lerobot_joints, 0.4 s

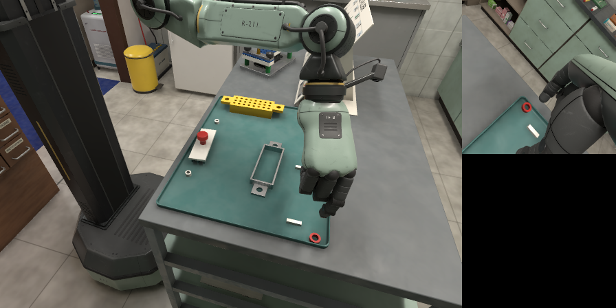R joints 13 39 57 -27 -79 58, 747 -226 977, -4 9 -100, 34 -94 -10, 52, tips 20 7 148, 19 105 150, 8 53 90, -13 49 80. Torso joints 794. Camera 704 -603 1370, -24 69 -68, 94 34 1
{"j1.pos": 12.7, "j2.pos": 39.5, "j3.pos": 56.6, "j4.pos": -26.7, "j5.pos": -79.5, "j6.pos": 58.5, "grip.pos": 45, "thumb_x.pos": 19.8, "thumb_y.pos": 7.4, "thumb_z.pos": 148.4, "index_x.pos": 19.5, "index_y.pos": 104.6, "index_z.pos": 149.7, "middle_x.pos": 8.0, "middle_y.pos": 52.8, "middle_z.pos": 89.8, "ring_x.pos": -13.4, "ring_y.pos": 48.6, "ring_z.pos": 79.7, "t1.pos": 793.6}

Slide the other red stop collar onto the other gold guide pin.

{"j1.pos": 12.9, "j2.pos": 40.1, "j3.pos": 54.2, "j4.pos": -27.2, "j5.pos": -77.7, "j6.pos": 59.7, "grip.pos": 45, "thumb_x.pos": 19.6, "thumb_y.pos": 7.7, "thumb_z.pos": 148.4, "index_x.pos": 19.9, "index_y.pos": 104.0, "index_z.pos": 149.5, "middle_x.pos": 8.0, "middle_y.pos": 52.8, "middle_z.pos": 89.9, "ring_x.pos": -13.4, "ring_y.pos": 48.5, "ring_z.pos": 79.3, "t1.pos": 793.5}
